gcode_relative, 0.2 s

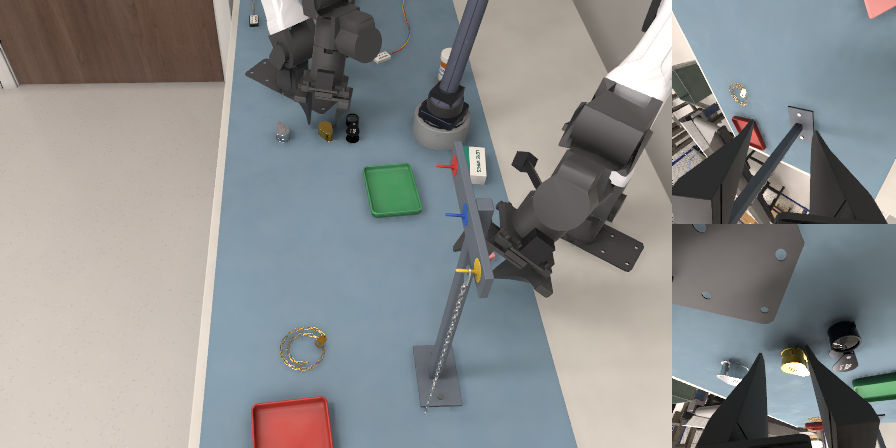R 121 -181 819, 38 14 -92, -49 87 -7, 44. L 308 222 930, 46 -34 -82, -23 85 -48, 62. Camera 837 363 1624, -51 -36 -78, -59 80 2

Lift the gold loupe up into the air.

T1 G91 G1 X1.6 Y2.7 Z-1.0 A0.1 B0.0 C0.4 S43.9
T2 G91 G1 X0.0 Y-0.1 Z0.0
